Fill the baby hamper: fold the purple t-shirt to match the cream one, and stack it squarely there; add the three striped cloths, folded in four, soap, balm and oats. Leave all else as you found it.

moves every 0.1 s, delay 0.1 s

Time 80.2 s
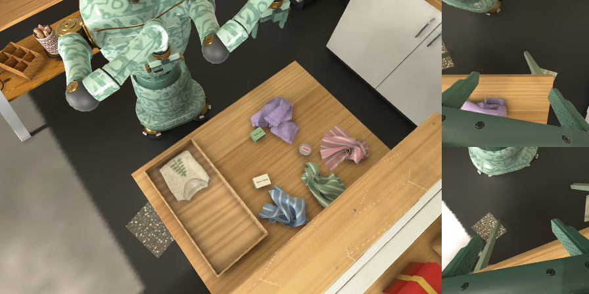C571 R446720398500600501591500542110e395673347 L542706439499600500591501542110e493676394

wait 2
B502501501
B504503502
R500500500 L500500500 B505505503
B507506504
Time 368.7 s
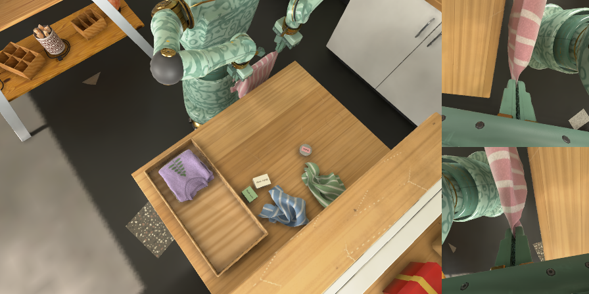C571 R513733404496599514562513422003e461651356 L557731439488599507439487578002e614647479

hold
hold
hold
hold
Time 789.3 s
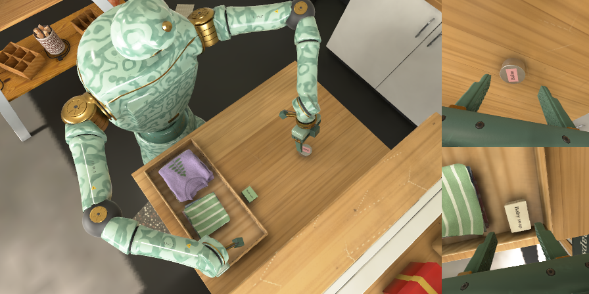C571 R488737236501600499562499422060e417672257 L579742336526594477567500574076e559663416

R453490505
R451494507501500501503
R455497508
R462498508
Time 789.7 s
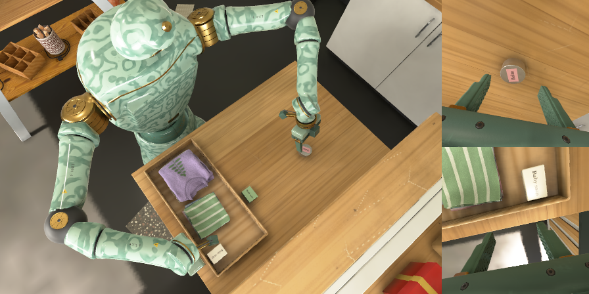C571 R471734237501600499562499422066e401670255 L579741336526594477567500574076e559663416

R478499505
R492500502
R499500501
hold
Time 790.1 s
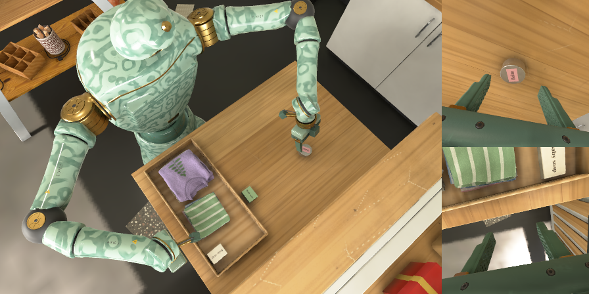C571 R461733239501600500562499422066e390670255 L579741336526594477567500574076e559663416

L500500500500500500497
L501507498
L502516495
L503521494
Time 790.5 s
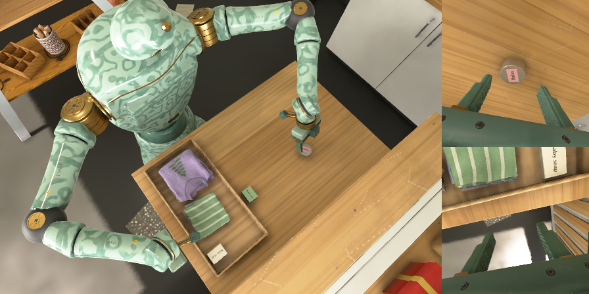C571 R461733239500600500562500422066e390670255 L579743335526594477567500574073e559663415

L503521494500500500496
L503518495
L504515497
L503511498
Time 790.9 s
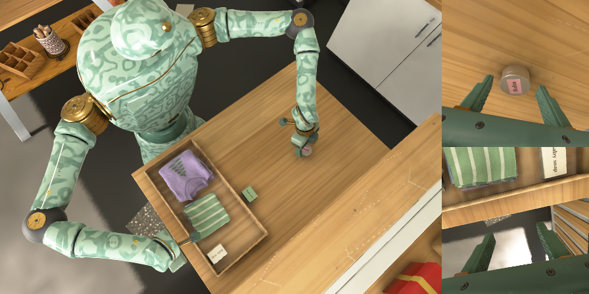C571 R461733239500600500562500422066e390670255 L581752332526594478567500574069e559668410

L501508499
L501504500
hold
hold
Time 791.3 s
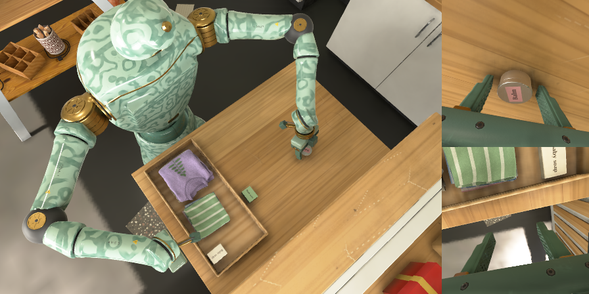C571 R461733239500600500562500422066e390670255 L582756332526594477567500574069e559671409

L499499500500500500490
hold
hold
hold
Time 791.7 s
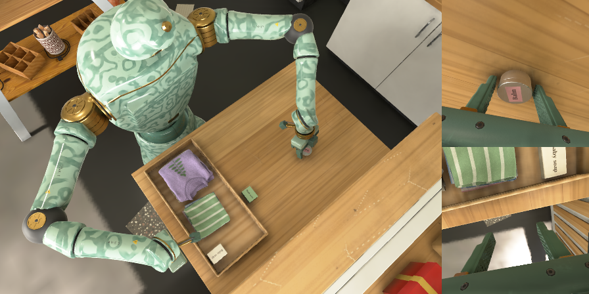C571 R461733239500600500562500422066e390670255 L582756332526594477567500574059e559671409

L500499501500500500491
hold
hold
L500500500500500500490
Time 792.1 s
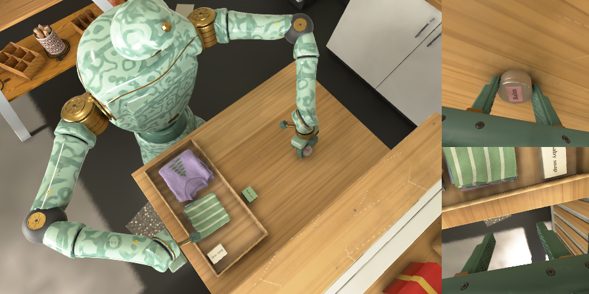C571 R461733239500600500562500422066e390670255 L582756332526594477567500574050e559671409

hold
hold
L499500501
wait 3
L499492500
